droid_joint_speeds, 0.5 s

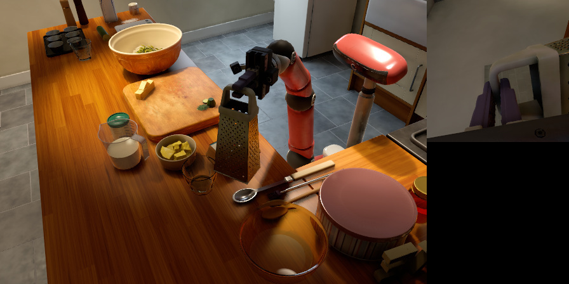R joints -24 7 12 40 -5 39 -88, 506 294 1276, 83 55 8, 7 4 -100, 9. Torso joints 188. Camera 799 868 1675, -28 -71 -65, -91 41 -7

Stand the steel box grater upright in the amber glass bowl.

[-0.18, 0.25, 0.27, -0.08, 0.17, -0.34, -0.25, 1.00, 0.000]
